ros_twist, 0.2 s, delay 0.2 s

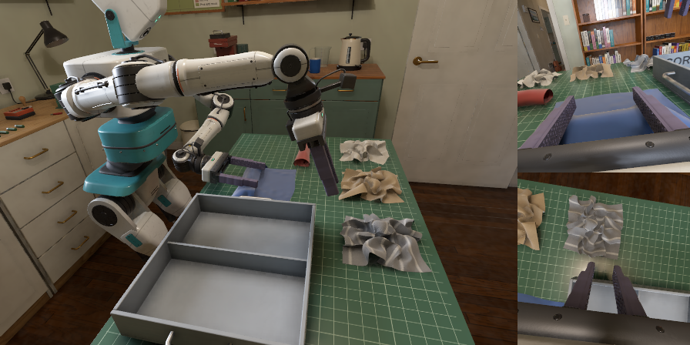R 707 -380 179, 34 -2 -94, -6 -100 0, 32. L 500 -135 50, 99 -6 -12, -6 -100 0, 100. Base. Camera 656 -904 508, -17 85 -50, 98 17 -5

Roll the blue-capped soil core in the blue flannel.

right_twist: {linear: {x: 0.000, y: 0.000, z: 0.000}, angular: {x: 0.00, y: 0.00, z: 0.00}}
right_gripper: {position: 0.032}
left_twist: {linear: {x: 0.057, y: -0.001, z: -0.002}, angular: {x: 0.00, y: 0.00, z: 0.00}}
left_gripper: {position: 0.100}
cmd_vel: {linear: {x: 0.000, y: 0.000}, angular: {z: 0.00}}
